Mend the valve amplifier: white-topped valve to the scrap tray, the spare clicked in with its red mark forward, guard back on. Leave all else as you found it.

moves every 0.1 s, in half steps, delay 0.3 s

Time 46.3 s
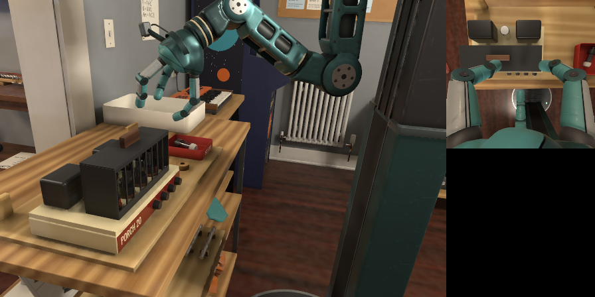C521 R469539418452587512564525572085t500448653i543525653m456525653e568521430

hold
hold
hold
hold
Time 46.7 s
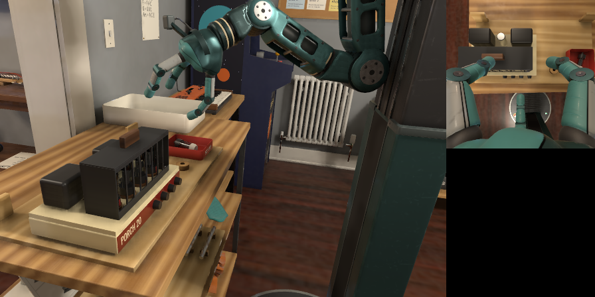C521 R473537421444582515562529573099t500442653i550529653m450529653e577519430

hold
hold
hold
hold
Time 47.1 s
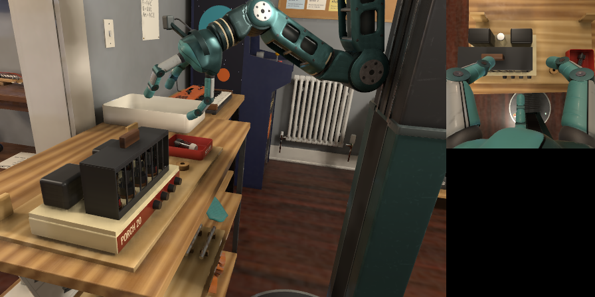C521 R473537421444582515562529573099t500442653i550529653m450529653e577519430

hold
hold
hold
hold
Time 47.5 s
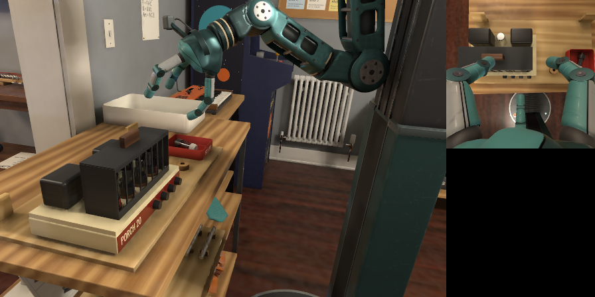C521 R473537421444582515562529573099t500442653i550529653m450529653e577519430

hold
hold
hold
hold
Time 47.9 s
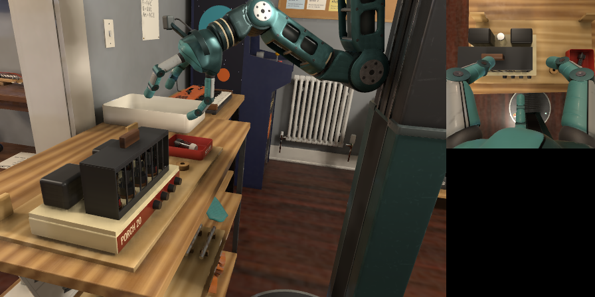C521 R473537421444582515562529573099t500442653i550529653m450529653e577519430

done
